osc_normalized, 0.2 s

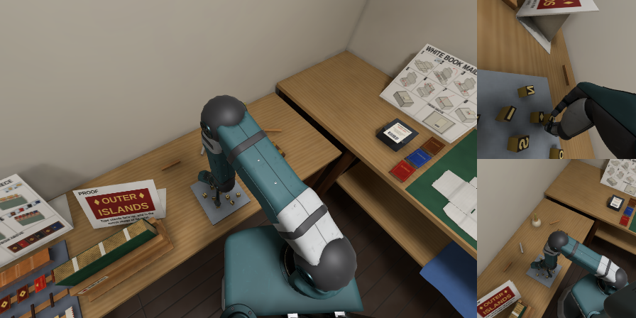R 449 282 40, 33 -17 -93, 46 89 0, 6, tips 15 31 125, 15 61 126, 7 43 72. Base. Head -2 58. Camera 9 171 923, 53 -2 -85, -3 -100 0

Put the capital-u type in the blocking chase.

[0.000, 0.001, 0.046, 0.000, 0.000, 0.000, 1.00, 0.006, 0.026, -0.006, 0.003, -0.010, -0.011, 0.000, 0.001, -0.012, 0.000, 0.000, 0.000, 0.000, 0.000]
